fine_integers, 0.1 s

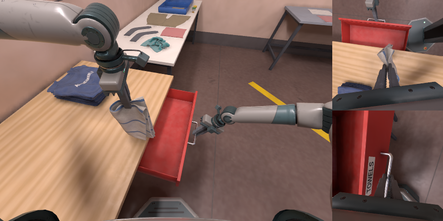R 560 -186 698, 12 46 -88, -23 -85 -48, 14. L 466 139 1072, 10 0 -99, -99 0 -10, 8. Base. Head 0 50. Camera 133 0 1434, 64 0 -77, 0 -100 0
55960,-18648,69765,-26233,3563,-872,1372,46646,13878,107212,-21674,21678,-1047,790,0,0,0,-12,8737

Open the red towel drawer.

55810,-19376,69763,-26271,3637,-861,41,46627,13846,107249,-21603,21739,-1035,404,-1,-1,-1,-10,8737
